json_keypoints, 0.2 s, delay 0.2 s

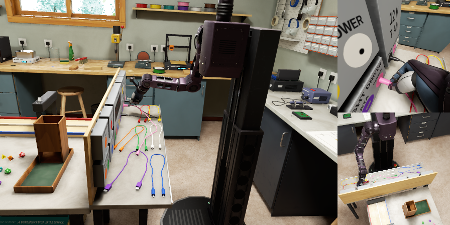R 456 -350 81, 55 27 -79, -3 -94 -34, 0, tips 10 35 104, 13 49 107, 5 38 53, -9 35 47, -18 35 43. Base. Camera 355 1064 611, -9 -92 -38, -100 8 6
{"arm": {"points": [389.1, -382.4, 176.1, 455.8, -340.8, 84.8, 455.3, -359.7, 78.0], "thumb": [9.9, 35.1, 104.4], "index": [13.4, 48.8, 106.7], "middle": [5.2, 37.5, 52.8], "ring": [-8.7, 35.0, 47.0], "little": [-18.2, 34.7, 42.9]}, "base": [0.0, 0.0, 0.000]}

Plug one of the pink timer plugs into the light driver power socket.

{"arm": {"points": [390.9, -382.2, 174.5, 458.6, -339.5, 84.5, 458.4, -358.8, 77.5], "thumb": [14.4, 52.1, 97.6], "index": [16.4, 28.2, 98.5], "middle": [5.2, 37.5, 52.7], "ring": [-8.9, 35.2, 46.8], "little": [-17.6, 33.9, 43.5]}, "base": [0.2, 0.0, 0.001]}
